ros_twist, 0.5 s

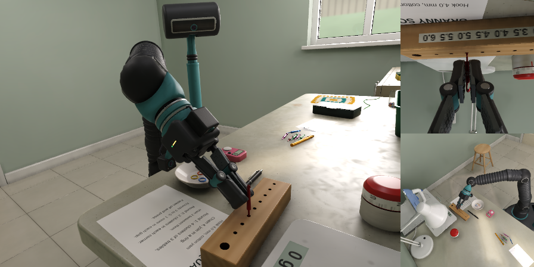R 684 160 62, 53 53 -67, -71 70 -1, 4. Camera 991 91 261, -95 7 -32, 10 99 -8

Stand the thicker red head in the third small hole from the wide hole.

twist: {linear: {x: 0.000, y: 0.000, z: -0.016}, angular: {x: 0.00, y: 0.00, z: 0.00}}
gripper: {position: 0.000}
